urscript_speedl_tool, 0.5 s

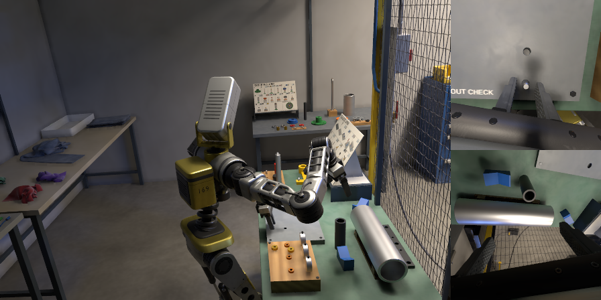R 376 677 1292, 36 91 18, -33 -6 94, 110. L 128 947 1486, 24 97 -5, -23 1 -97, 32. Base. Camera 1775, -3 35 94, 100 10 0

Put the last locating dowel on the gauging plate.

speedl(in_tool([0.000, 0.000, 0.000, 0.00, 0.00, 0.00]), a=5) # right
rq_move(0) # right
speedl(in_tool([0.005, -0.125, -0.108, 0.02, 0.00, -0.09]), a=5) # left
rq_move(182) # left
set_base([0.000, 0.000, 0.000])
